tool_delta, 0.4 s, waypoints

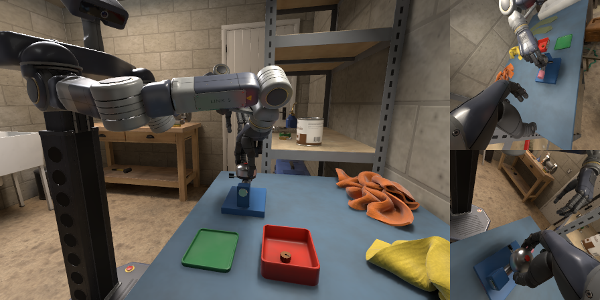R 56 174 566, 0 100 1, -24 -1 97, 53, tips 16 12 125, 24 80 126, 6 80 126, -10 40 66, -21 39 60. L 37 97 795, 0 100 0, -57 0 82, 55, tips 15 -12 124, 24 -82 125, 6 -82 126, -10 -40 66, -21 -39 59. Base. Camera 279, 0 21 98, 100 1 0

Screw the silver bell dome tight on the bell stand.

R500498500501500504483t502529494i498487498m500487496r500500497l501500497 L501500500t500500500i500500500m500500500r500500500l500500500 B500500500
